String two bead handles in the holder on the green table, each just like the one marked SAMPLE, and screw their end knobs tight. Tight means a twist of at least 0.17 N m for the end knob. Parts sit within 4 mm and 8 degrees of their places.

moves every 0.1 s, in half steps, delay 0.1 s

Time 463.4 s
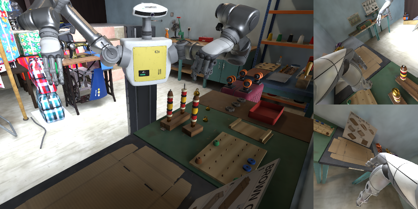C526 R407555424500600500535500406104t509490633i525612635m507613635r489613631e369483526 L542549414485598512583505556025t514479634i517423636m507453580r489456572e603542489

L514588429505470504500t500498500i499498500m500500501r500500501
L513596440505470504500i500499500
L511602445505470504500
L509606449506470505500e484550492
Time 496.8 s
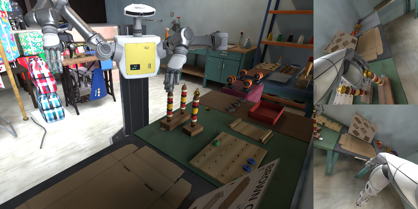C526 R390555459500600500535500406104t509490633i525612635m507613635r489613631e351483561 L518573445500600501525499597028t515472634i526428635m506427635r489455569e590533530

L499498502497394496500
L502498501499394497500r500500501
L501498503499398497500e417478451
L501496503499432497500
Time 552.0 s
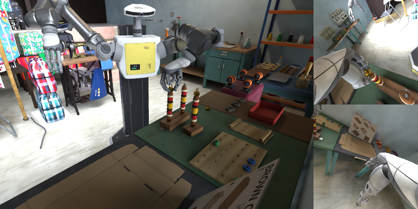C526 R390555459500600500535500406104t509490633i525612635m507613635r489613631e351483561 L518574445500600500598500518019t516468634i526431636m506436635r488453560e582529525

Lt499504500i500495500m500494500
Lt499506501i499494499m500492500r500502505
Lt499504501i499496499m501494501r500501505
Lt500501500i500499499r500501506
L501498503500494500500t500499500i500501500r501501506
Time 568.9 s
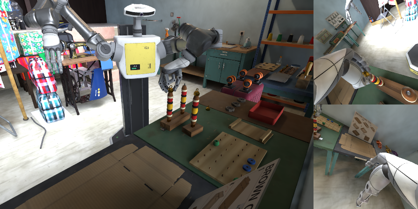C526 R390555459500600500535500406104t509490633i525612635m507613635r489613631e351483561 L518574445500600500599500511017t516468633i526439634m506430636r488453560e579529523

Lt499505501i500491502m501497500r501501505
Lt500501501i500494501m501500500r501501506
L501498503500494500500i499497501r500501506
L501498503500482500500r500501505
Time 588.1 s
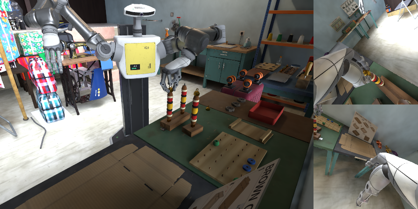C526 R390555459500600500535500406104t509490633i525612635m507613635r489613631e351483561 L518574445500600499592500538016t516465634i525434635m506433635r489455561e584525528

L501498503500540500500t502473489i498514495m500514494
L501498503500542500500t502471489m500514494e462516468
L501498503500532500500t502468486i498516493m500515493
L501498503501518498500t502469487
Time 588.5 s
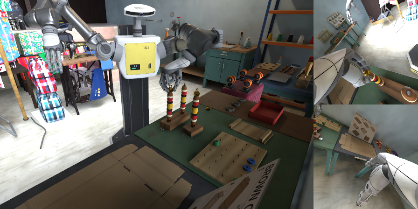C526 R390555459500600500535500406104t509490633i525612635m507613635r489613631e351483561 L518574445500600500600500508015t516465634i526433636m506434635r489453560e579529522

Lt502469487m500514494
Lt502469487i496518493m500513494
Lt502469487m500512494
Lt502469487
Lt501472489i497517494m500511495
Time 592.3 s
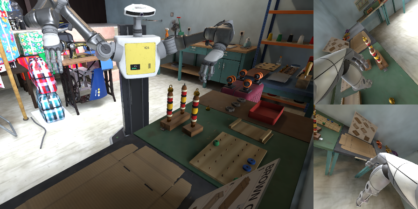C526 R390555459500600500535500406104t509490633i525612635m507613635r489613631e351483561 L565572478500600500564500576038t514476634i526422635m507422635r489457571e614520578

L551598538500460500500e516526550
L547598536498462499500e515532543
L540594533498464499500
L533586527500468500500
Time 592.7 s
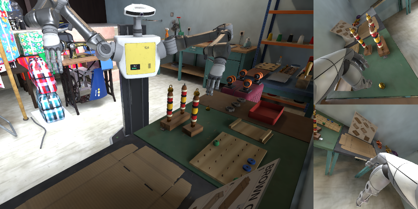C526 R390555459500600500535500406104t509490633i525612635m507613635r489613631e351483561 L577595486500600500537500593038t514476634i526422635m507422635r489457571e617525589

L523564518500476500500
L514540511499484497500
L505518504498492499500
L501504503
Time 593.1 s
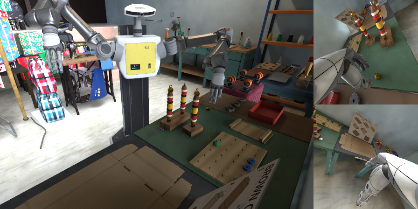C526 R390555459500600500535500406104t509490633i525612635m507613635r489613631e351483561 L582607489500600500522500597038t514476634i526422635m507422635r489457571e619531593

hold
hold
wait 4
L497498501
hold
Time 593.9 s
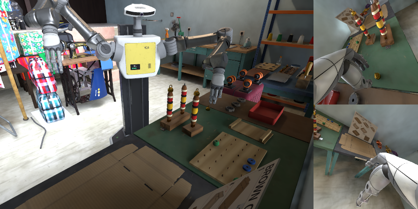C526 R390555459500600500535500406104t509490633i525612635m507613635r489613631e351483561 L582607489500600499522501598038t514476634i526422635m507422635r489457571e619532593

hold
hold
L492506503
L482516505
L480530504501500498500
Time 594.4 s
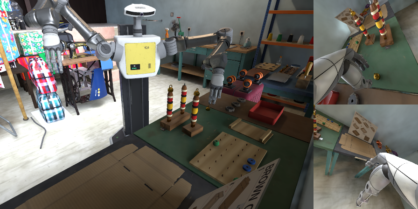C526 R390555459500600500535500406104t509490633i525612635m507613635r489613631e351483561 L581608489500600499522501598038t514476634i526422635m507422635r489457571e619532593

L485540504
L492542503
L498536504
L499530502
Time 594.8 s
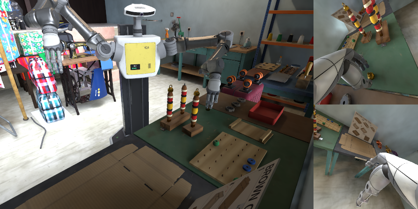C526 R390555459500600500535500406104t509490633i525612635m507613635r489613631e351483561 L578616490501600500522500598038t514476634i526422635m507422635r489457571e620537590

L499524502
hold
hold
hold
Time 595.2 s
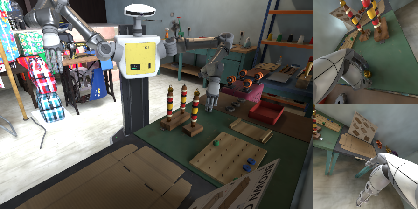C526 R390555459500600500535500406104t509490633i525612635m507613635r489613631e351483561 L578620490501600500522500598038t514476634i526422635m507422635r489457571e620540589

Lt501497500i500503500m500502500
L499500502t501495500i500504500m500504500
hold
Lt501496500i500504500m500504500
Lt501497500i500504500m500504500
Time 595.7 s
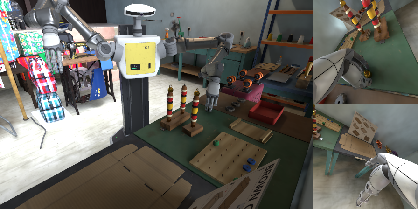C526 R390555459500600500535500406104t509490633i525612635m507613635r489613631e351483561 L578620490501600500522500598030t515472634i526426635m507426635r489457571e620540589

Lt500497500i500504500m500504500
Lt501497500i500504500m500504500
Lt501497500i500504500m500504500
Lt501496500i500504500m500504500
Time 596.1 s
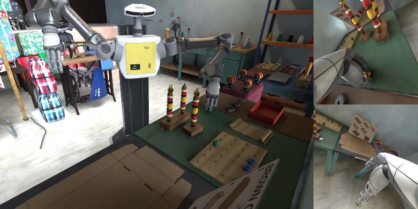C526 R390555459500600500535500406104t509490633i525612635m507613635r489613631e351483561 L578620490501600500522500598022t515469634i526431635m507431635r489457571e620540589

Lt500499500i500504500m500504500
Li499500500m500499500
Lt500495498i499502499m500501499
Lt501490498i499503499m500502499r500500497
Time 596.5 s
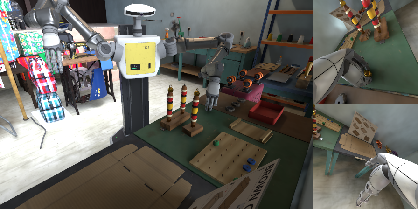C526 R390555459500600500535500406104t509490633i525612635m507613635r489613631e351483561 L578620490501600500522500598019t515469634i526433636m507433635r489457571e620540589

Lt501487496i499506498m500505498
L501492503t501489497r500500497
L501478503t501489497i499507498m500506498r500500497
L498462499500506500500t500490497r500500497
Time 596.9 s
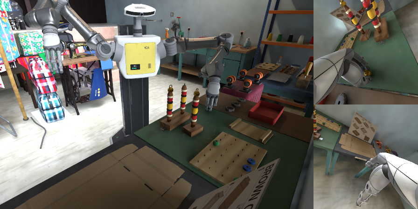C526 R390555459500600500535500406104t509490633i525612635m507613635r489613631e351483561 L578620490501600500522500598017t516466634i526432635m507433635r489457568e620540590

L495446497500514500500t500490497r500500497e494460499
L490428493500524500500t500490497r500499497e488446492
L483408485500532500500t500489497r500499497
L473398474500536500500t500489497r500499497
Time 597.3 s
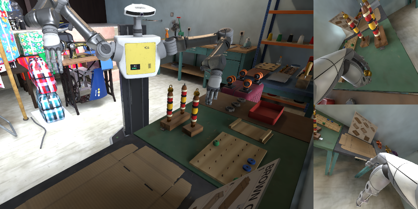C526 R390555459500600500535500406104t509490633i525612635m507613635r489613631e351483561 L577608489501600500534500594017t516466634i526433635m507434635r489456564e619533590

L463394467502540501500t500489497m499504498
L455398460503540499500t500489497r500499498
L448402455500540500500t500489497
L444408451500542500500t500489497r500499499
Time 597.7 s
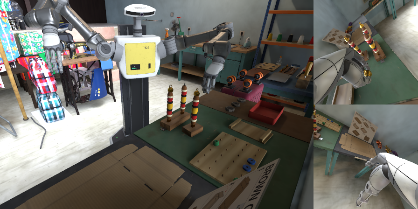C526 R390555459500600500535500406104t509490633i525612635m507613635r489613631e351483561 L569587481501600500558500581017t516466634i526433635m506434634r489455561e616523583

L441412447502542501500t500489497r500499499
L437418443502540501500t500489497e463482407
L434426439500540500500t500489497e456484403
L430438437500540500500t500489497e449494398
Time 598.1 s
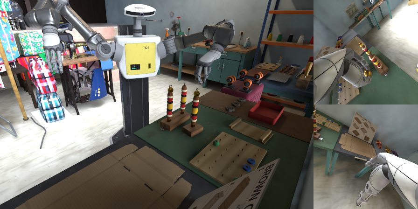C526 R390555459500600500535500406104t509490633i525612635m507613635r489613631e351483561 L557570470500600500579500561017t516466634i526433635m506434634r489454560e610519567

L428454438500538500500t500489497e441498396
L433478450500532500500t500489497
L443502470500526500500t500489497
L461518494498520499500t500489497
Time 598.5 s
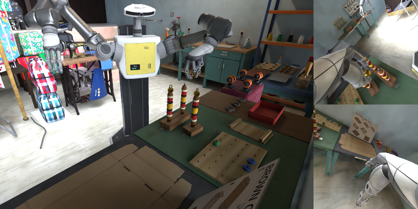C526 R390555459500600500535500406104t509490633i525612635m507613635r489613631e351483561 L542563458500600500592499539017t516466634i526433635m506434634r489454560e599518547

L480522510497514501500t499489497
L492516516499508502500t499489497
Lt499489497
L498500504t499489497
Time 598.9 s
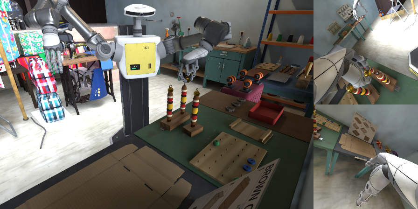C526 R390555459500600500535500406104t509490633i525612635m507613635r489613631e351483561 L538567459500600500595500530017t516466634i526433635m506434634r489454560e597521543

Lt499489497
Lt499489497
Lt499489497
Lt499489497
Lt499489497m501504499
Lt499489497
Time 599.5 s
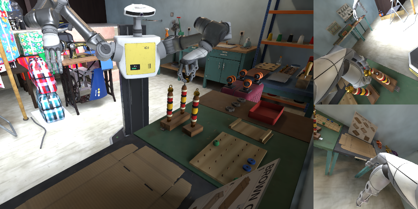C526 R390555459500600500535500406104t509490633i525612635m507613635r489613631e351483561 L538567459500600500595500530017t516466634i526433635m506434634r489454560e597521543

Lt499489497
Lt499489497
L502498505t499489497
Lt499489497
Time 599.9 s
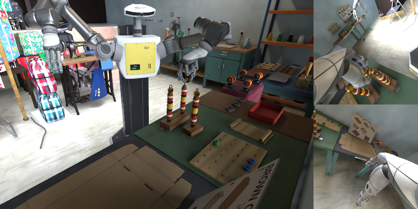C526 R390555459500600500535500406104t509490633i525612635m507613635r489613631e351483561 L538567459500600500595500530017t516466634i526433635m507434635r489454560e597521543

L503498504t499489497
Lt498489497
Lt498489497
L500498504t498489497
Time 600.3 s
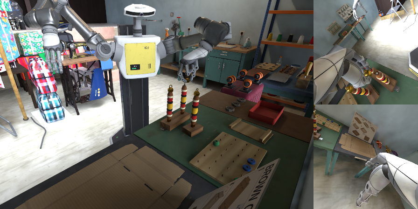C526 R390555459500600500535500406104t509490633i525612635m507613635r489613631e351483561 L538567459500600500595500530017t516466634i526433635m507434635r489454560e598521543

L499498511t498489497
L498500519t498489497
L496504527t498489497
L495508529t498489497
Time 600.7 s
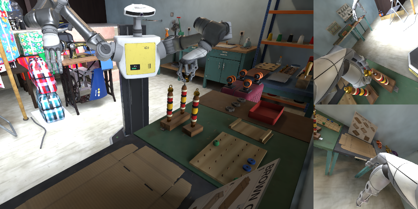C526 R390555459500600500535500406104t509490633i525612635m507613635r489613631e351483561 L538567461500600500595500530017t516466634i526433635m507434635r489454560e598521544

L497512521t498489497
L499512511t498489497
L501508503t498489497e497498496
Lt498489497
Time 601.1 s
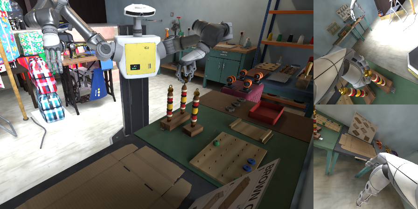C526 R390555459500600500535500406104t509490633i525612635m507613635r489613631e351483561 L537569464500600500595500530017t516466634i526433635m507434635r489454560e600522547

Lt498489497
Lt498489497
Lt498489497
Lt498489497
Lt498489497
L501500503t498489497
L500504504t498489497
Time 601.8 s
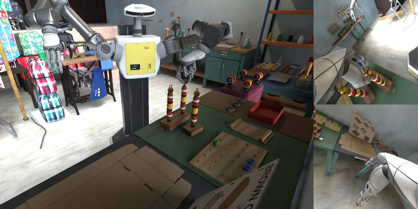C526 R390555459500600500535500406104t509490633i525612635m507613635r489613631e351483561 L537570464500600500595500530017t516466634i526433635m507434635r489454560e600521547

L502508505t498489497
L503508504t498489497m499505498
L501506503t498490497
L499506502t498490497
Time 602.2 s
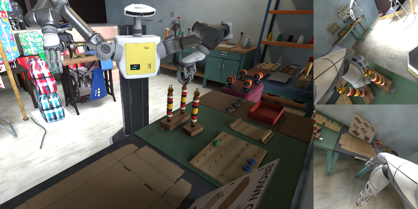C526 R390555459500600500535500406104t509490633i525612635m507613635r489613631e351483561 L537571464500600500595500530017t516466634i526433635m507434635r489454560e601522547

Lt498489497
Lt498489497
Lt498489497
Lt498489497
L501500503500504500500t498489497
L500500504500516500500t498489497
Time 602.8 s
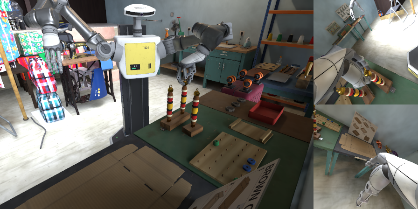C526 R390555459500600500535500406104t509490633i525612635m507613635r489613631e351483561 L537572464500600500595500530017t516467634i526433635m506434635r489454560e601522547

L501498503500532500500t498489497
L502500501500556500500t498489497
L500500500500574500500t498489497e457526437
L499500502501582498500t498489497
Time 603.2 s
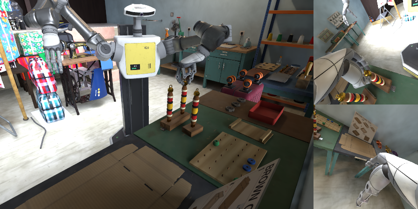C526 R390555459500600500535500406104t509490633i525612635m507613635r489613631e351483561 L537572464500600500600500508017t516467634i526433635m506434635r489454560e598526542

L498500504501586498500t498489497m500503499
L498500504501586498500t497489497e433518432
L499500502501580498500t497489497
L499500502501552498500t497489497
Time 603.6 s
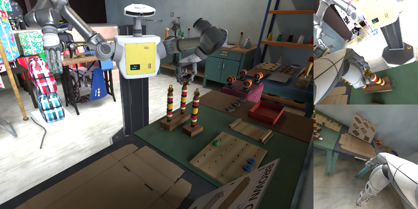C526 R390555459500600500535500406104t509490633i525612635m507613635r489613631e351483561 L537572464500600499590500457017t516467634i526433635m506434635r489454560e587530529

Lt497489497
Lt497489497
Lt497489497
Lt498492498i499505499
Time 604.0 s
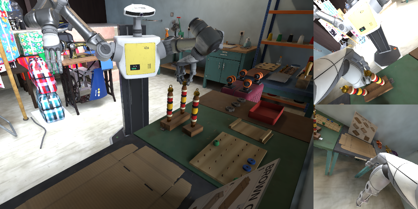C526 R390555459500600500535500406104t509490633i525612635m507613635r489613631e351483561 L536572464500600500574500432017t516467634i526433635m506434635r489454560e582531524

L501500503500490500500t499497499i500502499m500501499
L501500503500476500500t500501500i500499500m500499500
L503500504500442500500e541490535
L503500504500408500500i500499500m500499500
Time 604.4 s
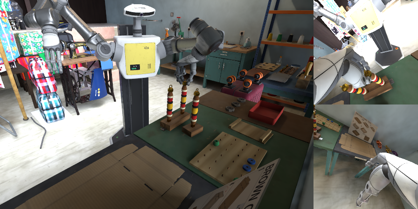C526 R389555459500600500535500406104t509490633i525612635m507613635r489613631e351483561 L536572464500600500579500438019t516468634i526433635m506434634r489454560e584531525

L503498504497390501500t500501500i500499500m500499500e575474583
L503498504497386501500t500502500i500497500m500497500
L501496503497386501500t500503500i500497500e554450590
L501496503496386503500t500502500m500497500r500501502
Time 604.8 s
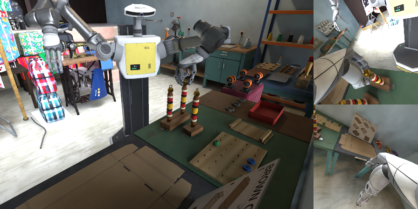C526 R390555459500600500535500406104t509490633i525612635m507613635r489613631e351483561 L537573464502600501600498495021t515469634i526431635m506432635r489454560e597525540

L500496504496392503500m500497500r500502505
L500498504496402503500r500503507e498424555
L498498504495408502500i500499500r500502507
L498496504496410500500r500501506
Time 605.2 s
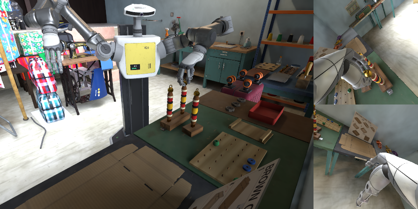C526 R390555459500600500535500406104t509490633i525612635m507613635r489613631e351483561 L537573464501600502569498573027t515471634i526428635m506428635r489456565e601511554

L497498505497408501500
L500498504498400499500
L501498503498392499500r500500501e457474459
L500498500496386498500
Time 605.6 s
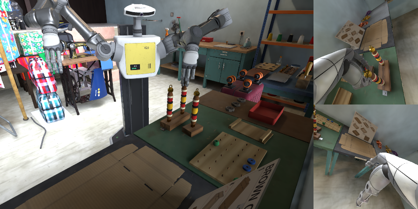C526 R390555459500600500535500406104t509490633i525612635m507613635r489613631e351483561 L537573465500600502509498600027t515471634i526427635m506428635r489457570e597503556

L497498501497384496500e419462432
L499498502499384497500
L501496503501386498500e399466429
L501498503502386496500
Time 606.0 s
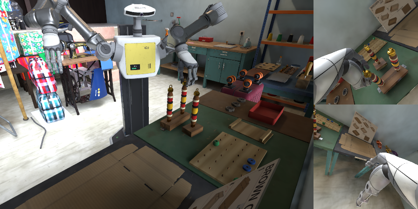C526 R390555459500600500535500406104t509490633i525612635m507613635r489613631e351483561 L537573464498600500434499575027t515471634i526427635m506428635r489457571e583497544

L500496504502386496500e388476437
L500498504502384496500
L500496504502390496500e395488451
L500498504502426496500e420490468
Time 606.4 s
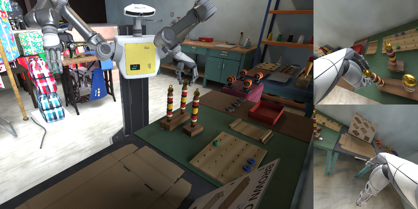C526 R390555459500600500535500406104t509490633i525612635m507613635r489613631e351483561 L537573464498600500400498503027t515471634i526427635m506428635r489457571e564492532

L498496504501468498500
hold
hold
Li500501500
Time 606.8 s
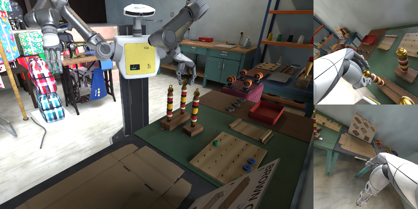C526 R390555459500600500535500406104t509490633i525612635m507613635r489613631e351483561 L537573465499600500405499470027t515471634i526427635m506428635r489457571e554490529

Lt501496500i500504500m500503500
Li500505500
Li500505500m500504500
Lt500497500i499505500m500504500
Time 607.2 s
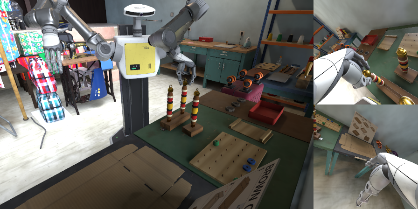C526 R390555459500600500535500406104t509490633i525612635m507613635r489613631e351483561 L537573465499600500405499470024t515469634i526429635m506429635r489457571e554491529

Lt500502500i499505500
Li499500500m500504501
L501498503t500496499i500501499m501500500
Lt501489498i500502499m500501499r500499498
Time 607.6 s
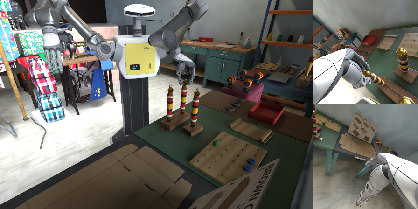C526 R390555459500600500535500406104t509490633i525612635m507613635r489613631e351483561 L537573465499600500405500470020t515470634i525434636m506433635r489457571e554490529

Lt501487497i500505498m500502498r500500497
L501498503500502500500t501492498i499505499r500500497
L501498503501514498500t500493498i499506498r500500497
L501498503499532497500t500493498m500504498r500500497
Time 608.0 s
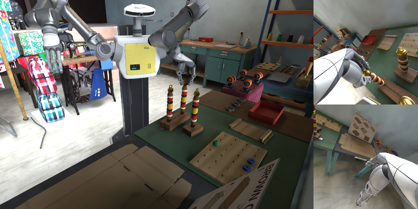C526 R390555459500600500535500406104t509490633i525612635m507613635r489613631e351483561 L537573465500600500404500472018t516467634i526433635m507433635r489457568e554490529

L503498504498564499500t501492498r500500497
L503498504500592500500t501491498r500499497e562488541
L503498504500608500500t501490498i499506499m500504499r500499497
L501498503499614502500t501489497r500499497
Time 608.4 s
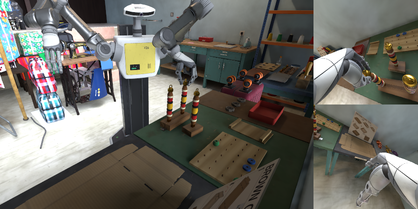C526 R390555459500600500535500406104t509490633i525612635m507613635r489613631e351483561 L537573464501600501402501521017t516467634i526434635m507433634r489456564e561489534

L501498503499614502500t501489497r500499497e600518564
L501498503499614502500t501489497i498507498m500505498
L500498504499614502500t501489497r500499499e598536567
L502498505498614504500t501490497r500498499
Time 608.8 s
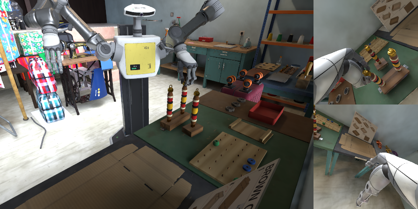C526 R390555459500600500535500406104t509490633i525612635m507613635r489613631e351483561 L537573464501600501440500580017t516466634i526434636m507433635r489455561e580491546

L503498504498612504500e572538557
L504498502498610504500
L502498501499602502500
L502498501499594502500e533546505
